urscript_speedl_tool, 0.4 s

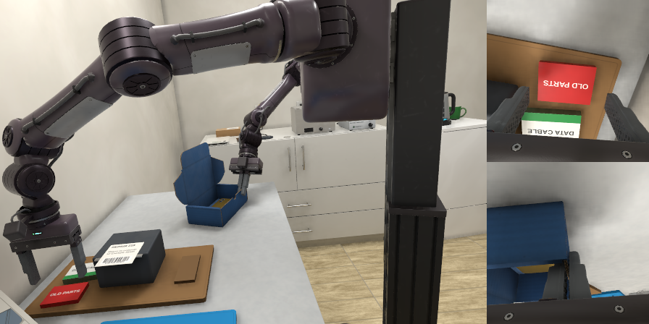R -40 356 951, -24 77 -60, 93 0 -37, 3. L -419 340 527, 0 100 1, -99 0 -11, 84. Base. Camera 1227, -3 26 97, 100 10 0

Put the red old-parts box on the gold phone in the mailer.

speedl(in_tool([0.000, 0.000, 0.000, 0.00, 0.00, 0.00]), a=5) # right
rq_move(255) # right
speedl(in_tool([-0.002, 0.000, 0.078, 0.01, 0.02, 0.02]), a=5) # left
rq_move(61) # left
set_base([0.000, 0.000, 0.000])
